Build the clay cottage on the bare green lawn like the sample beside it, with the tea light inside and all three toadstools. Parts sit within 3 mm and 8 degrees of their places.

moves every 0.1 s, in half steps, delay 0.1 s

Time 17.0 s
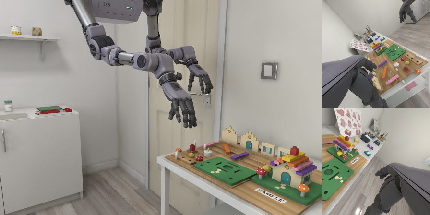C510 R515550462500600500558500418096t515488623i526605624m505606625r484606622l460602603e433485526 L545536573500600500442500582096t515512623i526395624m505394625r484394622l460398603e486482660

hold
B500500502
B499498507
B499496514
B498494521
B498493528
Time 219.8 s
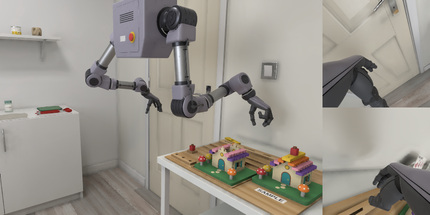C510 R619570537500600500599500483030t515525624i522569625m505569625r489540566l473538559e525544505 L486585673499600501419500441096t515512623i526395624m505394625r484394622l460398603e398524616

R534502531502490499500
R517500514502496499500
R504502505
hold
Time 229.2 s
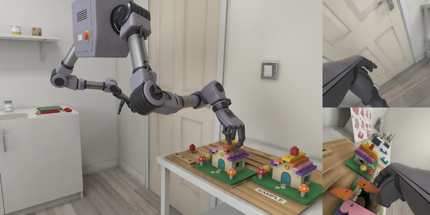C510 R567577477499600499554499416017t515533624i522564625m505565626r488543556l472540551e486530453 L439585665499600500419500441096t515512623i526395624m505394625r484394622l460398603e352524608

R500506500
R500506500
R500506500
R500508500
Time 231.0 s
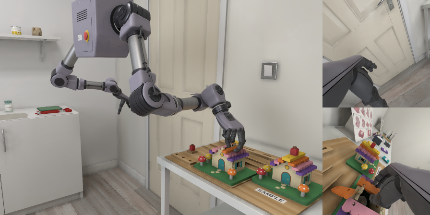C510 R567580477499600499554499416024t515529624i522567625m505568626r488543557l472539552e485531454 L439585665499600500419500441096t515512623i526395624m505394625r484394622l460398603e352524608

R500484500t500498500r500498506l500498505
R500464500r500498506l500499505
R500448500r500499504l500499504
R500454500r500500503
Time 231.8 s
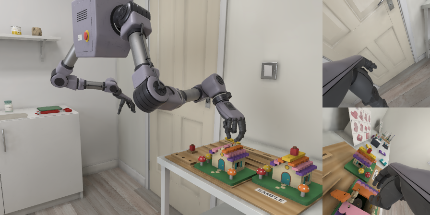C510 R567570477500600499554499416025t515527624i522567625m505567626r489540566l473537559e489526449 L439585665499600500419500441096t515512623i526395624m505394625r484394622l460398603e352524608

hold
hold
R500492500e501492502 L500492500e500492500
R500478500e501478502 L500478500e500478500
R500462500e501462502 L500462500e498462501
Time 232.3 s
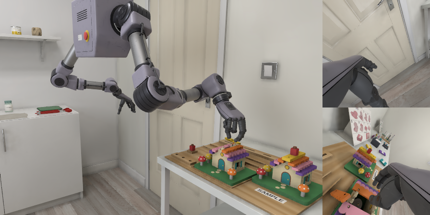C510 R567569477499600499554499416025t515527624i522567625m505567626r489540566l473537559e489526449 L439585665499600500419500441096t515512623i526395624m505394625r484394622l460398603e352523608

R500450500e503452497 L500450500e497452505
R500448500e505450496 L500446500e495450507
R500450500e505452496 L500450500e497452505
R500456500e502458499 L500456500e500458500
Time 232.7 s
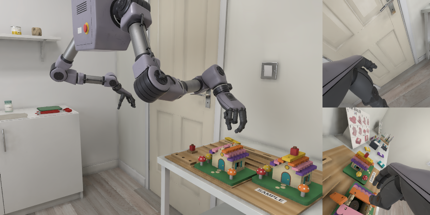C510 R568560477500600499554499416025t515527624i522567625m505567626r489540566l473537559e489516448 L439575665499600500419500441096t515512623i526395624m505394625r484394622l460398603e351514609

R500458500e500458500 L500458500e500458500
R500458500e501458502 L500458500e500458500
R500458500e500458500 L500458500e500458500
R500460500e498460501 L500460500e502460499
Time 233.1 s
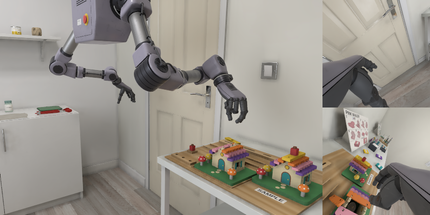C510 R568549478500600499554499416025t515527624i522567625m505567626r489540566l473537559e490505448 L439565665499600500419500441096t515512623i526395624m505394625r484394622l460398603e351503609

R499466498e497462505 L500466500e505462493
R500480500e492474509 L500480500e508474491
L500492500
hold
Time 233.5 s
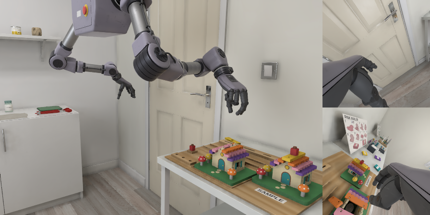C510 R567543477499600499554499416025t515527624i522567625m505567626r489540566l473537559e489500448 L439559665499600500419500441096t515512623i526395624m505394625r484394622l460398603e351498608

hold
hold
hold
B501498500
B505492500
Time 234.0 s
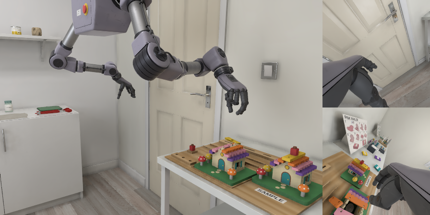C510 R568544477499600499554499416025t515527624i522567625m505567626r489540566l473537559e489500449 L439559665499600500419500441096t515512623i526395624m505394625r484394622l460398603e352497608

B511482500
B517471500
B521462500
R502498499 B526454501
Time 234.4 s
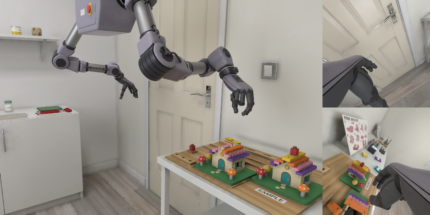C510 R576544474500600499554499416025t515527624i522567625m505567626r489540566l473537559e500500444 L448559661499600500419500441096t515512623i526395624m505394625r484394622l460398603e363497603

B529448501
B533443501
B534440500
B535439500
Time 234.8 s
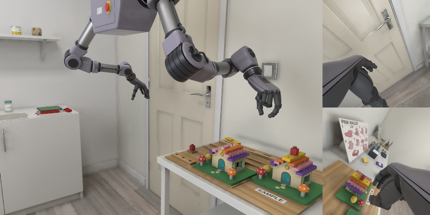C510 R596543465500600499554499416025t515527624i522567625m505567626r489540566l473537559e517500436 L467559652499600500419500441096t515512623i526395624m505394625r484394622l460398603e380497595

B534441500
B532445501
B530447501
B526454500
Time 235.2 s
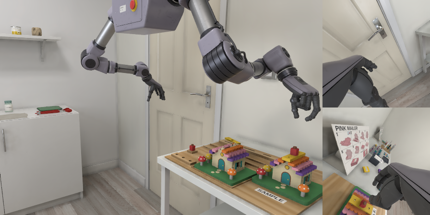C510 R625543453500600499555499416025t515527624i522567625m505567626r489540566l473537559e549500422 L496559640499600500419500441096t515512623i526395624m505394625r484394622l460398603e411497581

B522462500
B517471500
B511481500
B505491500
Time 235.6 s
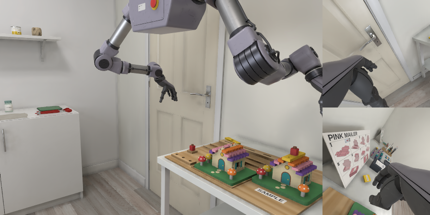C510 R641543445500600499555499416025t515527624i522567625m505567626r489540566l473537559e563500416 L512559633499600500419500441096t515512623i526395624m505394625r484394622l460398603e425497575

hold
hold
hold
hold
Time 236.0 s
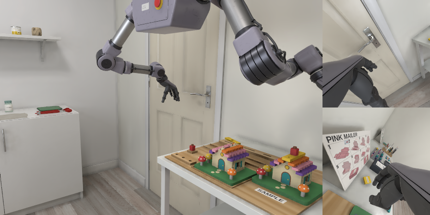C510 R642543445499600499555499416025t515527624i522567625m505567626r489540566l473537559e563500416 L513559632499600500419500441096t515512623i526395624m505394625r484394622l460398603e426497575

hold
hold
R498502504502496499500
R495508512503490497500
R483520530505476493500
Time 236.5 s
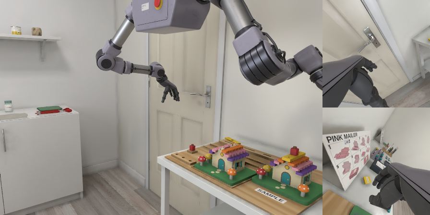C510 R642544446500600500556499417025t515527624i522567625m505567626r489540566l473537559e562500416 L513559632499600500419500441096t515512623i526395624m505394625r484394622l460398603e426497575

R475530548509460489500
R468538558514446486500
R467538560518438485500
R468538558520434486500
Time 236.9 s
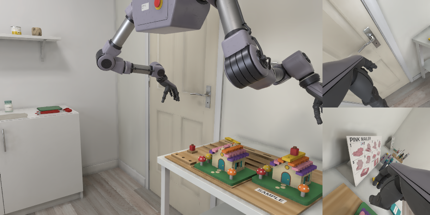C510 R637550456507599508578500438025t515527624i522567625m505567626r489540566l473537559e547502416 L513559632499600500419500441096t515512623i526395624m505394625r484394622l460398603e426497575

R471536556522432489500
R474536553525432492500
R473536549526432494500
R475534545526432496500
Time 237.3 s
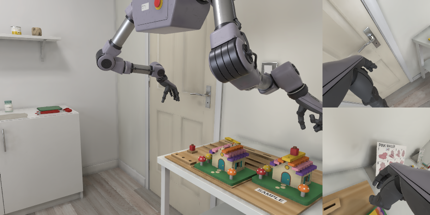C510 R631557468505597526598500480025t515527624i522567625m505567626r489540566l473537559e541496408 L513559632499600500419500441096t515512623i526395624m505394625r484394622l460398603e426497575

R472534542527432501500
R476530536524438503500
R476526531522444505500
R475526529521444506500
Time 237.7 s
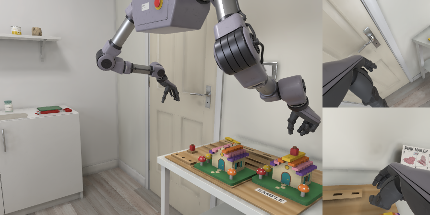C510 R624564476489591540597500526025t515527624i522567625m505567626r489540566l473537559e546492404 L513559632499600500419500441096t515512623i526395624m505394625r484394622l460398603e426497575

R475526526518446509500
R474526525516448510500
R468528527517442514500
R462528529517436517500
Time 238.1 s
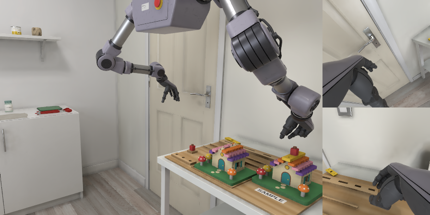C510 R618570482468584543580500559025t515527624i522567625m505567626r489540566l473537559e558491405 L513559632499600500419500441096t515512623i526395624m505394625r484394622l460398603e426497575

R458528531518432519500
R453530532515430521500
R449534530512430524500
R446536530511430525500
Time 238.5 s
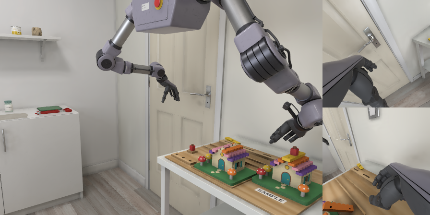C510 R609575486443576533550500586025t515527624i522567625m505567626r489540566l473537559e564499416 L513559632499600501419500441096t515512623i526395624m505394625r484394622l460398603e426498575

R441538532506430526500
R437538534502432524500
R439538533500440521500
R444534529500450518500
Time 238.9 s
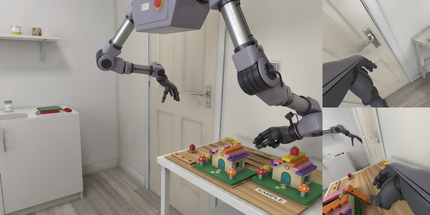C510 R594584492421562500500500600025t515527624i522567625m505567626r489540566l473537559e572513449 L513559632499600501419500441096t515512623i526395624m505394625r484394622l460398603e426498575

R461520519498466513500
R481508511498482507500
hold
hold
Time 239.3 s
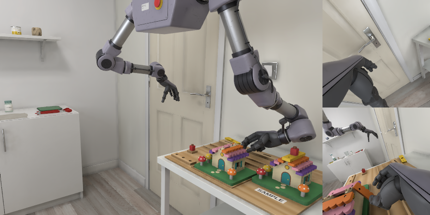C510 R588588495418556484480500598025t515527624i522567625m505567626r489540566l473537559e574513460 L513559632499600501419500441096t515512623i526395624m505394625r484394622l460398603e426497575

hold
R497504500499498498500t500496500i500503500m500503499
R493506498
R489508499m500503500
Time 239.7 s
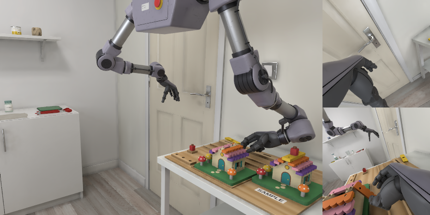C510 R587588495419556482479501598029t514525624i522569625m505569625r489540566l473537559e574514461 L513559632499600500419500441096t515512623i526395624m505394625r484394622l460398603e426497575

R487508498
R486508496
R486510496
R485510497
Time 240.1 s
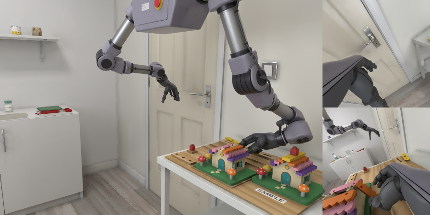C510 R584590494419556482479501598032t514523624i523570625m505571625r489540566l473537559e572514461 L513559632499600500419500441096t515512623i526395624m505394625r484394622l460398603e426497575

R485510497
R487508498
R490508498
R493506498
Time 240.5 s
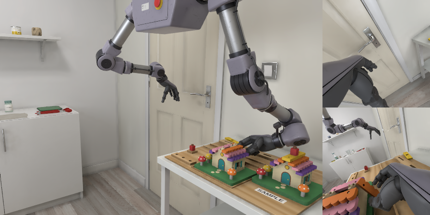C510 R582592494419556482479501598032t514523624i523570625m505571625r489540566l473537559e571515460 L513559632499600500419500441096t515512623i526395624m505394625r484394622l460398603e426497575

R493504498
hold
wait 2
Rt501504500i500498500m500496500
Rt501508500i499495500m500493500
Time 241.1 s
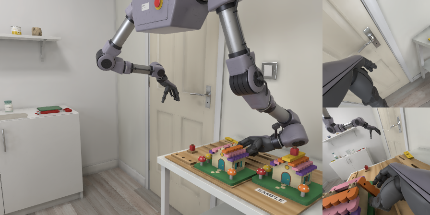C510 R581592494419556482479501598032t514523624i523570625m505571625r489540566l473537559e570515460 L513559632499600500419500441096t515512623i526395624m505394625r484394622l460398603e426497575

Rt500510500i499491500m500490500
Rt500507500i499490500m500495500
Rt500499500i500496500m500499500
Rt500503499i500500499m500497499
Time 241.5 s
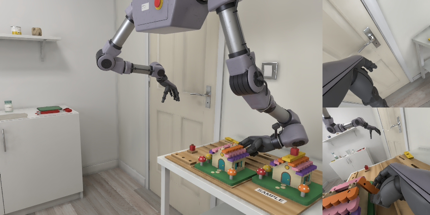C510 R581592494419556482479501598018t515530625i522563625m505563626r489540566l473537559e570515460 L513559632499600500419500441096t515512623i526395624m505394625r484394622l460398603e426497575

Rt501509497i500499499m500496498r500500498l500500499
Rt501513497i500497499m500494498r500500497l500500497
Rt501512497i500495499r500500497
Rr500500497l500500498
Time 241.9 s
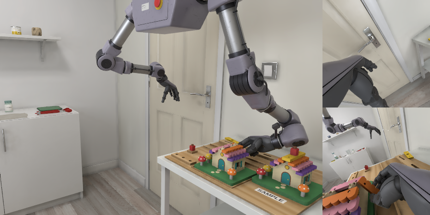C510 R581592494419556482479501598017t515531624i522563625m505563626r489540564l473537557e570515460 L513559632499600500419500441096t515512623i526395624m505394625r484394622l460398603e426497575

Rm500493497r500500497l500500498
Rr500500497l500500498
Rr500500497l500500498
R500498500
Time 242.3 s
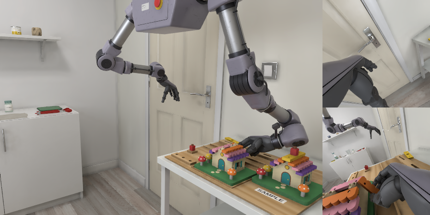C510 R581592494419556482479501598016t515531624i522563625m505562625r489540560l473537554e570515460 L513559632499600500419500441096t515512623i526395624m505394625r484394622l460398603e426497575

R500492500r500501497l500501498
R499476498502496493500
R497454500504490481500
R494438500508486467500m500494498r500501499l500501499
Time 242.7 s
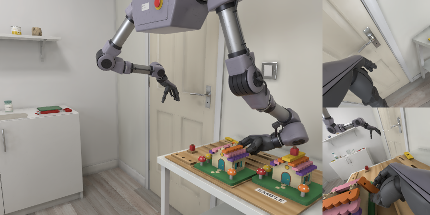C510 R581590494420557482478501598016t515531624i522563625m505562625r488541557l473538552e568515458 L513559632499600500419500441096t515512623i526395624m505394625r484394622l460398603e426497575

R487428498514482454500
R479424494519476448500
R463426487523472441500
R449440480529472439500r500501500l500501499
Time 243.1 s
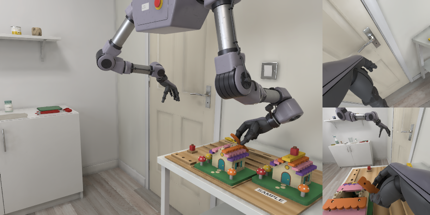C510 R579575493449583479463500593016t515531624i522563625m505562626r488542556l472539552e547514439 L513559632499600500419500441096t515512623i526395624m505394625r484394622l460398603e426497575

R433462470532472439500
R422486464535472439500
R426514465534474448500
R441536471528478458500
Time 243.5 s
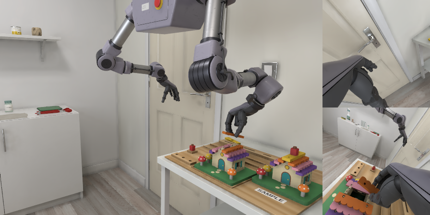C510 R567570487492600495446500584016t515531624i522563625m505562626r488543556l472540551e521503424 L513559632499600500419500441096t515512623i526395624m505394625r484394622l460398603e426497575

R470538483516486476500
R488526495508494491500
hold
hold
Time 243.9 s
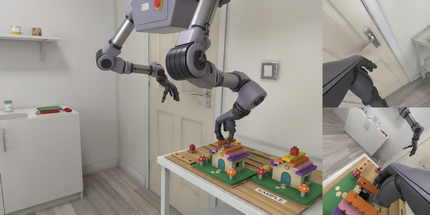C510 R562576484507600506438499579016t515531624i522563625m505562626r488543556l472540551e514499422 L513559632499600500419500441096t515512623i526395624m505394625r484394622l460398603e426497575

R500500500
hold
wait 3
R502502499
R503504500498502501500
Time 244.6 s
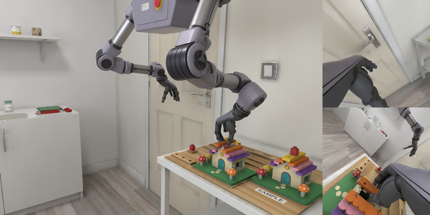C510 R562576484506600506439499579016t515531624i522563625m505562626r488543556l472540551e514500422 L513559632499600500419500441096t515512623i526395624m505394625r484394622l460398603e426497575

R503504500
R501506502
R500508500
R500508500
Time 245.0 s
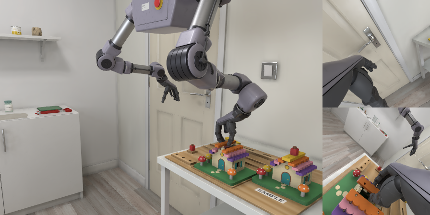C510 R562578484506600505439499579016t515531624i522563625m505562626r488543556l472540551e515500423 L513559632499600500419500441096t515512623i526395624m505394625r484394622l460398603e426497575

R500506500
R500506500
R500506500
R502506499
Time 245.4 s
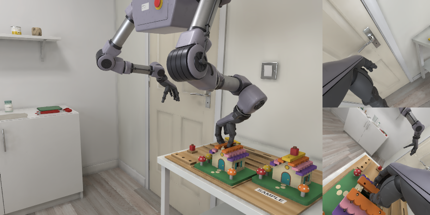C510 R562579484506600505439499579016t515531624i522563625m505562626r488543556l472540551e515501424 L513559632499600500419500441096t515512623i526395624m505394625r484394622l460398603e426497575

R502508499
R500506500
R498504501
R500500500
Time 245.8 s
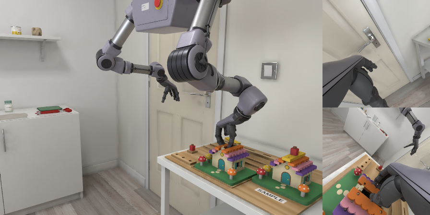C510 R562580484506600505439499579016t515531624i522563625m505562626r488543556l472540551e515501424 L513559632499600500419500441096t515512623i526395624m505394625r484394622l460398603e426497575

hold
hold
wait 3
R497500500t500506499i500497499m500497499
Rt500501500i500499500m500499500
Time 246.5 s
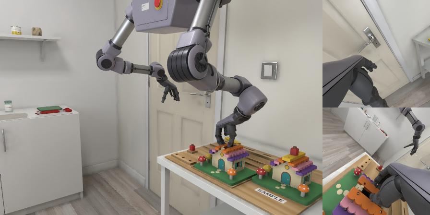C510 R562580484506600505439499579016t515531624i522563625m505562626r488543556l472540551e515501424 L513559632499600500419500441096t515512623i526395624m505394625r484394622l460398603e426497575

R498500501t500499500i500501500m500501500
hold
Ri500502500m500501500
Rt500499500m500501500
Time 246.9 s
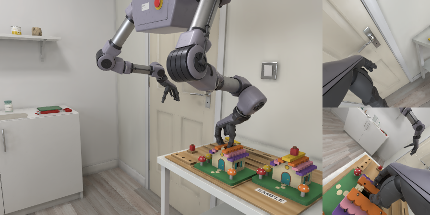C510 R562580484506600505439499579020t515529625i522564625m505564626r488543556l472540551e515501424 L513559632499600500419500441096t515512623i526395624m505394625r484394622l460398603e426497575

Rt500496500i500504500m500503500
Ri500504500
Rt500496500
Rt500496500i500501500
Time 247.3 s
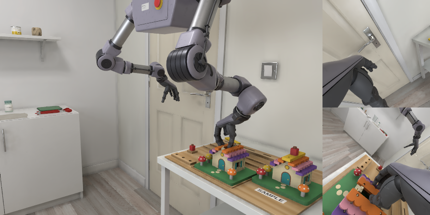C510 R562580484506600505439499579024t515528624i522568625m505567626r488543556l472540551e515501424 L513559632499600500419500441096t515512623i526395624m505394625r484394622l460398603e426497575

hold
Rt500496500i500499500
R500500500
hold
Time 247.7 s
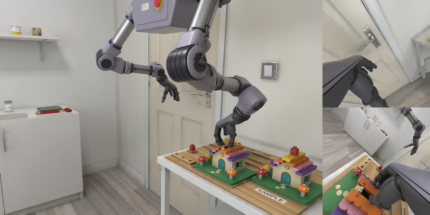C510 R562580484506600505439499579025t515527624i522568625m505567626r488543556l472540551e515501424 L513559632499600500419500441096t515512623i526395624m505394625r484394622l460398603e426497575

R500500500
Rt500496501
hold
hold
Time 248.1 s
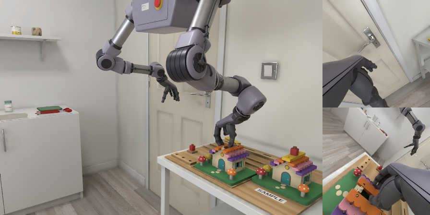C510 R562580485506600505439499579026t515526624i522568625m505567626r488543556l472540551e514501425 L513559632499600500419500441096t515512623i526395624m505394625r484394622l460398603e426497575

hold
R500494500
R503484500500502500500
R516468507500512500500
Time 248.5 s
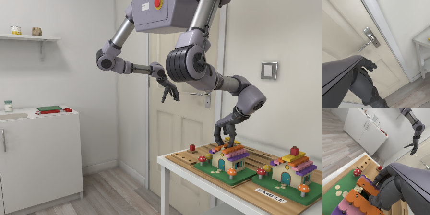C510 R562579485506600505439499580027t515525624i522568625m505567626r488543556l472540551e514501425 L513559632499600500419500441096t515512623i526395624m505394625r484394622l460398603e426497575

R537456516500524500500t499499501
R568466534498544501500t500502500m500501500r500499503l500499502
R594484546498564501500m500501499r500499505l501498505
R601498551500574503500t500503499r500499505l501498506
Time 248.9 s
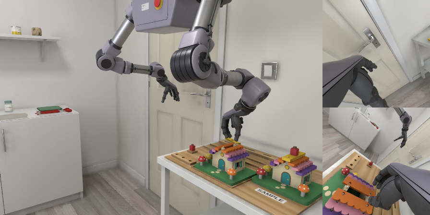C510 R574572491506600502465500594028t515525625i522568625m505567626r488542559l473539553e519503424 L513559632499600500419500441096t515512623i526395624m505394625r484394622l460398603e426497575

R595502548500578503500r500499505l500499505
R589506543500578503500t500501500r500499504l500500504
R586506543500578503500r500499504
R585504541501576502500
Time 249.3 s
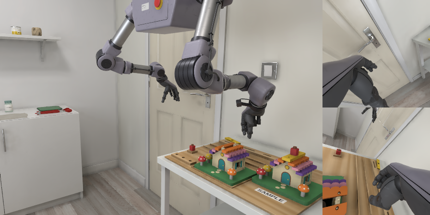C510 R591573499504600500512500599026t515526624i522568625m505568625r489541564l473538559e521508432 L513559632499600500419500441096t515512623i526395624m505394625r484394622l460398603e426497575

R586504543500578500500
R585506541500576500500
R587506544501578502500
R594506546501576502500
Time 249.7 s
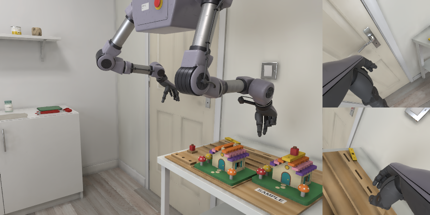C510 R611574508501600499567500574026t515526624i522568625m505568625r489540566l473538559e524515454 L513559632499600501419500441096t515512623i526395624m505394625r484394622l460398603e426497575

R598506548500574500500
R591504546500564500500
R575504539500548500500
R548504522499528498500
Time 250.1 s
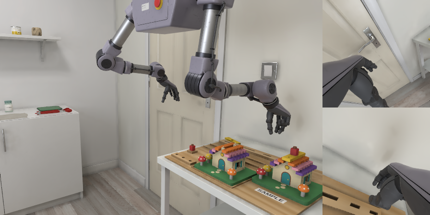C510 R629575518499600500593501537026t515526624i522568625m505568625r489540566l473538559e535518471 L513559632499600501419500441096t515512623i526395624m505394625r484394622l460398603e426497575

R526502512499514498500
hold
R501500502500502500500
hold
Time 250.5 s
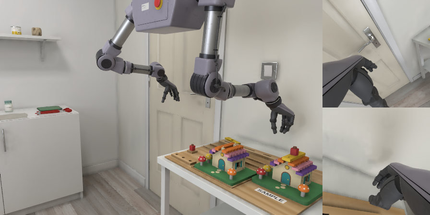C510 R632575519500600500595500531026t515526624i522568625m505568625r489540566l473538559e538518474 L513559632499600500419500441096t515512623i526395624m505394625r484394622l460398603e426497575

hold
B500501500
B500507500
B500518500
B501532500
